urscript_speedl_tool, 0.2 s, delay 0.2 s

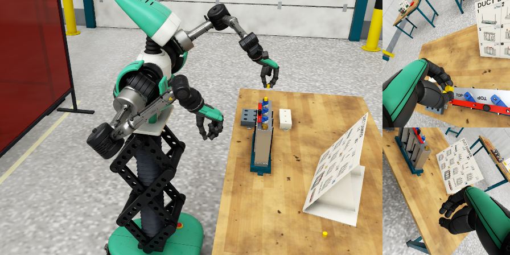R 56 660 1135, -2 100 0, 91 2 41, 4, tips 15 37 124, 24 57 125, 6 56 125, -10 41 66, -21 39 60. L 331 665 1580, -1 100 1, -93 0 -38, 8, tips 15 -34 124, 24 -57 125, 6 -57 125, -10 -43 56, -22 -42 50. Base. Camera 1012, 0 49 87, 100 0 0

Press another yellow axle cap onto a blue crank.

speedl(in_tool([0.000, 0.000, 0.000, 0.00, 0.00, 0.00]), a=5) # right
rq_move(243) # right
set_thumb([0.000, 0.000, 0.000]) # right
set_index([0.000, 0.000, 0.000]) # right
set_middle([0.000, 0.000, 0.000]) # right
set_ring([0.000, 0.000, 0.000]) # right
set_little([0.000, 0.000, 0.000]) # right
speedl(in_tool([0.000, 0.002, 0.063, -0.04, 0.01, 0.04]), a=5) # left
rq_move(255) # left
set_thumb([0.000, 0.000, 0.000]) # left
set_index([0.000, 0.000, 0.000]) # left
set_middle([0.000, 0.000, 0.000]) # left
set_ring([0.000, 0.000, 0.000]) # left
set_little([0.000, 0.000, 0.000]) # left
set_base([0.000, 0.000, 0.00])
